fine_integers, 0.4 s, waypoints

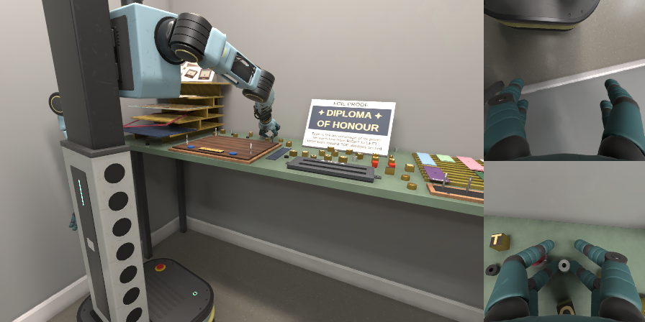R 728 -83 834, 73 23 -65, 30 -95 0, 28, tips 18 -22 131, 19 22 131, -19 14 131, -19 -15 132. L -41 358 479, -19 0 -98, -98 0 19, 112, tips 19 66 131, 19 -66 131, -19 -66 131, -19 66 131. Base. Camera -405 -775 1074, 76 59 -29, 62 -79 2
72832,-8297,83367,-27044,-4158,-12551,2787,1850,-2200,13087,1857,2207,13090,-1857,1415,13129,-1857,-1508,13204,-4085,35798,47929,21249,-21203,-2004,11170,1859,6608,13105,1857,-6607,13105,-1857,-6607,13105,-1857,6608,13104,0,0,0

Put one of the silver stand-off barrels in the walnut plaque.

70122,-10440,89912,-26895,-4554,-12476,2779,1850,-2244,13146,1857,2238,13097,-1857,479,12782,-1857,-492,12851,-4084,35787,47937,21255,-21209,-2004,11170,1859,6610,13104,1857,-6607,13105,-1857,-6607,13105,-1857,6613,13102,12,-19,1
